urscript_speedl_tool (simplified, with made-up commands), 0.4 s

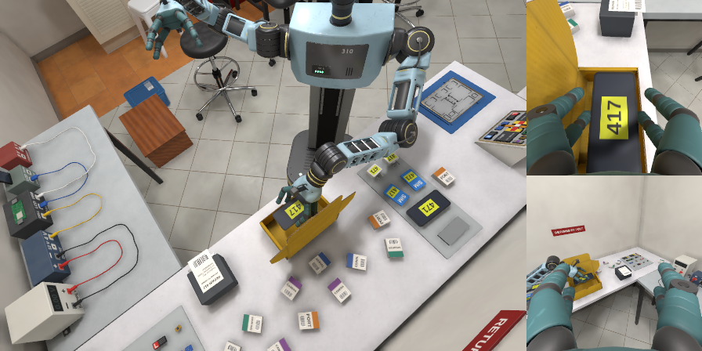R -313 480 656, 15 19 -97, -99 5 -14, 112, tips 19 -66 131, 19 66 131, -19 66 131, -19 -66 131. L -15 821 273, -51 77 -39, -60 0 80, 79, tips 19 47 131, 19 -47 131, -19 -40 132, -19 39 132. Base. Camera 962, -12 89 44, 99 13 0

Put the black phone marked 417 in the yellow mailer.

right: speedl(in_tool([0.000, 0.000, 0.000, 0.00, 0.00, 0.00]), a=5)
right: rq_move(0)
right: set_thumb([0.000, 0.000, 0.000])
right: set_index([0.000, 0.000, 0.000])
right: set_middle([0.000, 0.000, 0.000])
right: set_ring([0.000, 0.000, 0.000])
left: speedl(in_tool([-0.078, -0.039, 0.097, 0.00, 0.00, 0.00]), a=5)
left: rq_move(76)
left: set_thumb([0.000, 0.000, 0.000])
left: set_index([0.000, 0.000, 0.000])
left: set_middle([0.000, 0.000, 0.000])
left: set_ring([0.000, 0.000, 0.000])
set_base([0.000, 0.000, 0.000])
